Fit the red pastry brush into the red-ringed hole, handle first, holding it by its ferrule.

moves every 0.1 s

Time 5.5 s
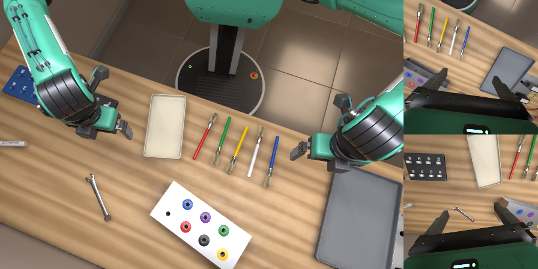C572 R441660303500600501599500486110e396619383 L573655284500600500599500486110e640616348

R500499501 L500499501
R505500503500495500500
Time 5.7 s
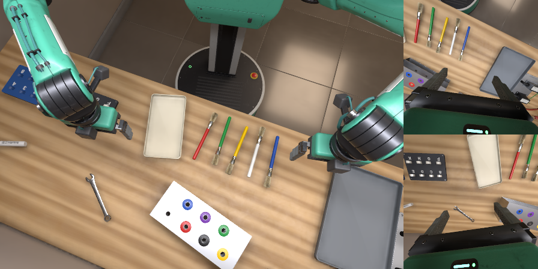C572 R441660303500600501599500486110e396619383 L573655284500600500599500486110e640616348

R512503506499486501500
R520506509498476502500
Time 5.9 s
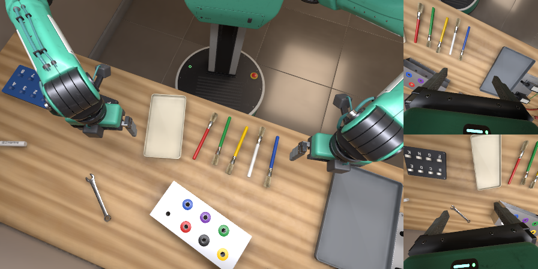C572 R444661304499600500600501496110e396619383 L573655284500600500599500486110e640616348

R528508512496468502500
R534511515495461504500e502503496
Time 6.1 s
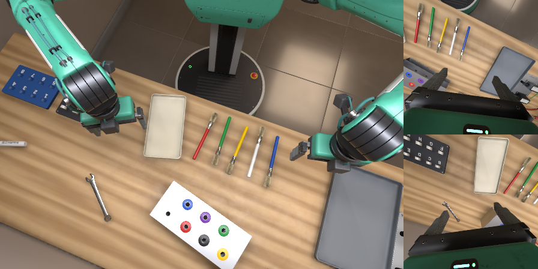C572 R451663307498600496596503526110e396621382 L573655284500600500599500486110e640616348

R538514516495458506500e505501494
R540516516494456508500e507502491
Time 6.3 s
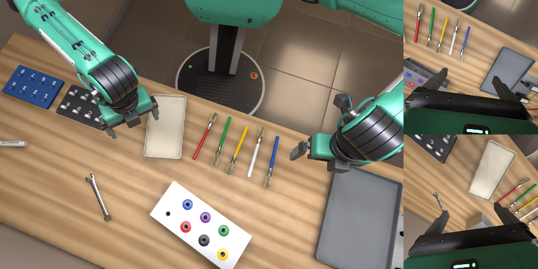C572 R457666309495600492587508548110e397620381 L573655284500600500599500486110e640616348

R541517516493456509460e508503490
R540519516493458511460e511502488
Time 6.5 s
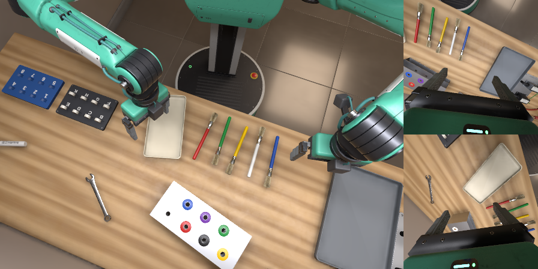C572 R468671313492598483559519578095e398621380 L573656284500600500599500486110e640615348

R539521516493458514460e515501485
R540522515493458517460e520499481
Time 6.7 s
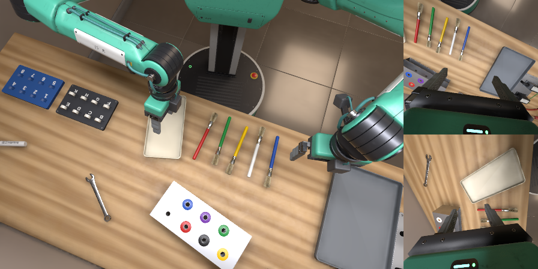C572 R477676317487596474529529591056e401621377 L573655284500600500599500486110e640616348

R540523515494459518500e524498479
R538525515495460520500e530497477
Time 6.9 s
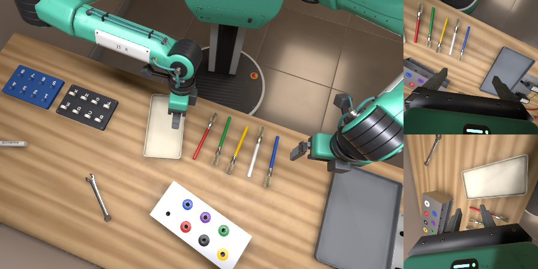C572 R485681320483592465495535594045e407620372 L573655284500600500599500486110e640615348

R537527515495461522500
R535528514495463524500
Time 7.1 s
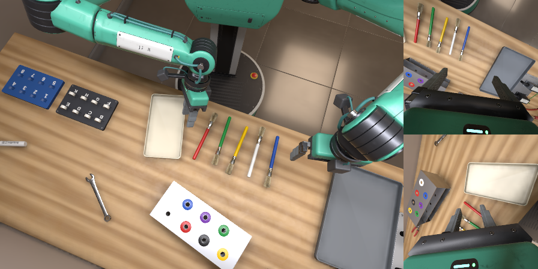C572 R493687323479587456463535586045e414619367 L573655284500600500599500486110e640616348

R534530514497463526500
R530530512499466525500e548497477
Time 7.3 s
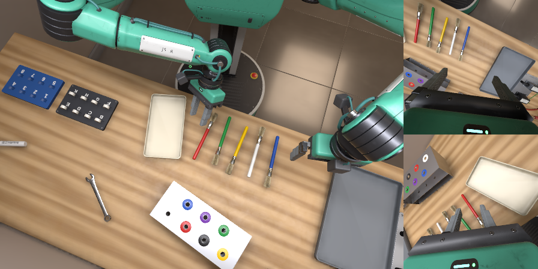C572 R499692325476583450441529575045e424619362 L573655284500600500599500486110e640616348

R525529510500471523500
R519526508500476520500
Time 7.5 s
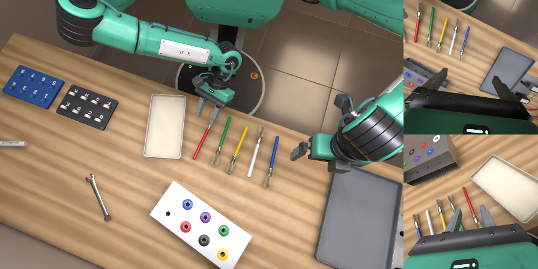C572 R505699327474578444421516559045e435618357 L574656284500600500599500486110e640616348

R513523507501482515500
R508518505502488510500
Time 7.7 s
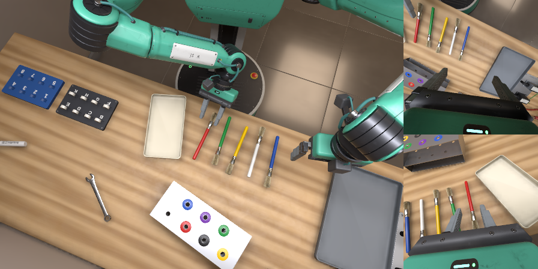C572 R509705328473575440411504545045e442619355 L574656284500600500599500486110e640616348

R504511503501493506500
R501506502500497503500
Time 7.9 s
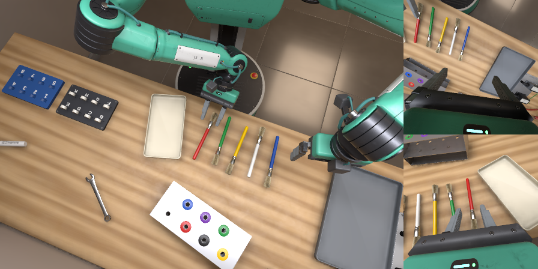C572 R509707328472574439409500542045e444620354 L574655284500600500599500486110e640616348

hold
hold
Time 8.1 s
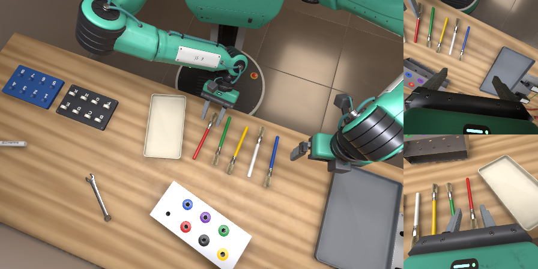C572 R509708329472574439409500541045e445620353 L574655284500600500599500486110e640616348

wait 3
R499498502
hold
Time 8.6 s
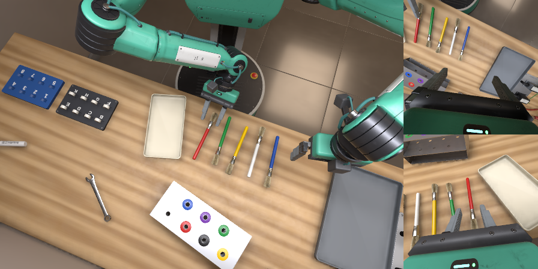C572 R509708329472574439409500542045e445620353 L574655284500600500599500486110e640616348

hold
R499500501500499500500
